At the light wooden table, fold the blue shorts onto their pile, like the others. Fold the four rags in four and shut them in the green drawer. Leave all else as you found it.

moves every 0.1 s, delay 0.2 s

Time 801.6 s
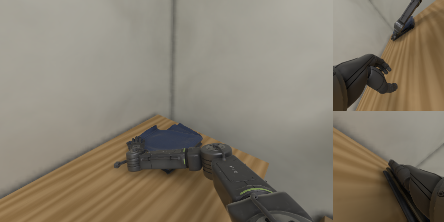C528 R462639395493591540484459590023t547587563i522618585m504629586r485622582l467601574e541590337 L409608267504597524487524404035t513484604i517437605m503437605r490437602l477435591e390546166 E458528

R501501499i501502495
Ri500501497
Ri500499502
Ri500500501
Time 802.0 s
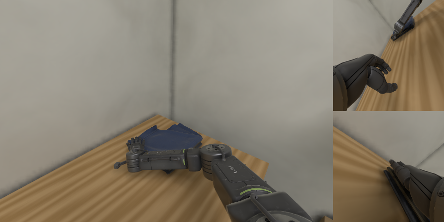C528 R462640395493591540484459590025t547587563i523621579m504629586r485622582l467602573e541590337 L409608267504597524487524404035t513484604i517437605m503437605r490437602l477435591e390546166 E458528

Ri500499503l500501498
R501501500
R501502500
Ri500499500
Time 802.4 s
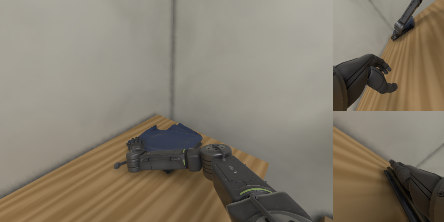C528 R462640395493591540484459590025t547587563i523622580m504629586r485622582l467602574e541590337 L409608267504597524487524404035t513484604i517437605m503437605r490437602l477435591e390546166 E458528

Rl500502497
hold
Ri500500499r501499501l499502496
Ri500500499l499502496
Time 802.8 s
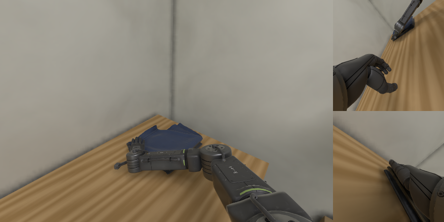C528 R462640395493591540484459590024t547587563i523619583m504629586r485622581l467602573e540590337 L409608267504597524487524404035t513484604i517437605m503437605r490437602l477435591e390546166 E458528

Rl499502496
R500502500i500500498l500501497
R500503500i500500497r500498501l500502495
Rl500501498
R501502499i500502494l500501497
Rr500498503l500500501
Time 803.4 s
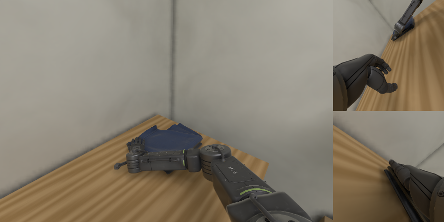C528 R462641396493591541484459590024t547587563i523619582m504629585r485622580l467604570e540591337 L409608267504597524487524404035t513484604i517437605m503437605r490437602l477435591e390546166 E458528

R501501499i500501499m500499501r500497504l500499502
Ri500500502
Ri500499503m500498502
Ri500498503
